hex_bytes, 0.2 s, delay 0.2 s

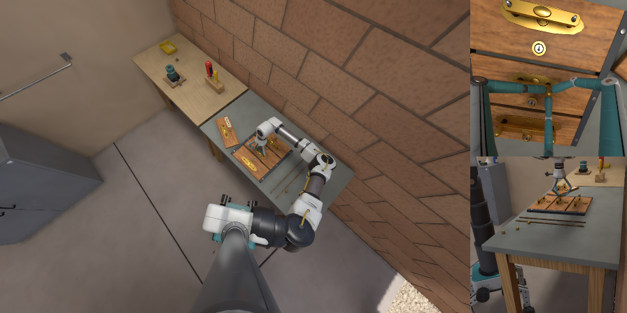R 167 1096 476, -1 100 -1, -40 0 92, 11, tips 0 -12 167, 10 6 167, -11 6 167. Base. Camera 1125, 0 93 36, 100 0 0

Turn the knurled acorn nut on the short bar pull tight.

7FD7FF7FD7FC804D74FFF800800800800800800800800800800800800
